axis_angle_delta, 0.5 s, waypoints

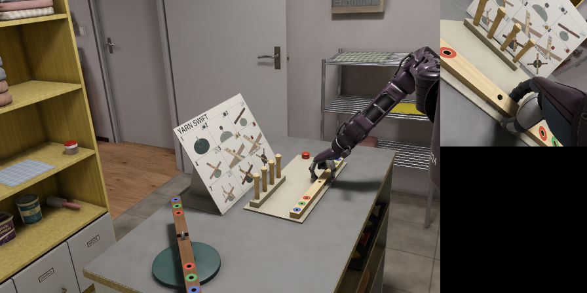R 255 -515 26, 0 0 -100, 88 -47 0, 39, tips 12 14 105, 20 65 105, 6 65 106, -8 34 56, -18 32 50. Base. Camera 464 732 666, 9 -92 -38, -99 -7 -7

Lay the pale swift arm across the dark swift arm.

position: 0.0 0.0 0.0; rotation: -0.74 -0.16 0.66 0.7; gripper: 2.3; thumb: 0.0 0.7 0.0; index: 0.0 -1.1 0.0; middle: 0.0 -0.6 0.0; ring: 0.0 0.0 -0.1; little: 0.0 0.0 0.0
base: 0.0 0.0 0.0
